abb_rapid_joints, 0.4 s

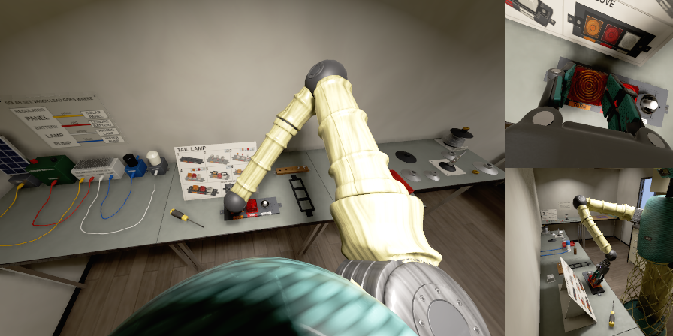R joints 108 26 35 132 -140 -65 -42, 579 -128 77, 49 -12 -86, -23 -97 0, 55. Torso joints 808. Base. Head -22 46. Camera 125 -31 807, 64 -26 -72, -37 -93 0
MoveAbsJ [107.9,25.6,35.5,132.3,-140.1,-65.1,-42.4], vmax, fine, tool0;
g_MoveTo 55.3;
Set_torso [807.8];
Set_base [0.0,0.0,0.0];
Set_head [-22.0,46.1];

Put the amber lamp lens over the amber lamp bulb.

MoveAbsJ [107.3,25.4,35.3,131.9,-140.7,-65.1,-42.0], vmax, fine, tool0;
g_MoveTo 49.6;
Set_head [-21.9,46.1];
